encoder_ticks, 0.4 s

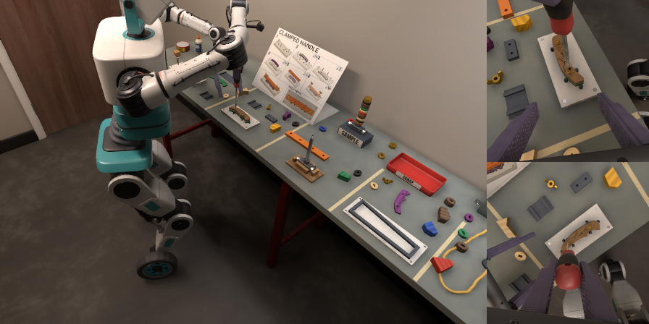R joints 108 -7 -90 71 -72 94 -84, 422 103 208, 0 0 -100, -31 -95 0, 33. L joints 74 71 -84 119 101 -54 -35, 415 177 70, 14 -56 -82, -97 -25 0, 90. Torso joints 322. Base. Camera 155 -1097 889, 19 69 -70, 98 -21 5
3279,1973,1020,2855,1227,3113,1095,33,2885,2861,1094,3401,3192,1432,1645,90,322,0,0,2048

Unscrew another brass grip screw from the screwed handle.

3322,1963,963,2841,1289,3076,1644,0,2886,2861,1095,3401,3193,1431,1645,90,321,0,0,2048
